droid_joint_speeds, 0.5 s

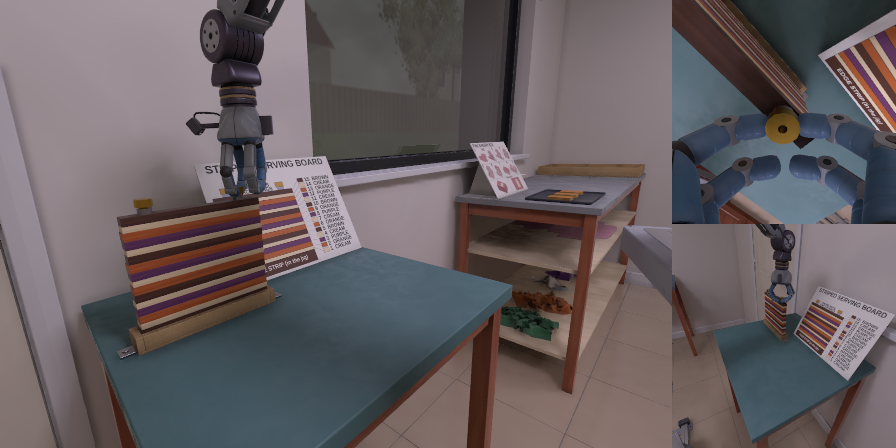R joints 9 44 87 0 50 49, 809 -101 1054, -1 0 -100, 52 -85 -1, 18, tips 19 -18 131, 18 17 131, -18 11 128, -18 -11 129. Torso joints 558. Base. Camera 385 331 1132, 48 -85 -23, -87 -49 -4

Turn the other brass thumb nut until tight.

[-0.06, 0.00, 0.01, 0.01, 0.00, 2.19, 0.97, 0.000, -0.003, 0.001, 0.000, 0.002, 0.002, 0.000, 0.003, 0.003, 0.000, -0.003, 0.003, 0.000, 0.000, 0.000, 0.000]
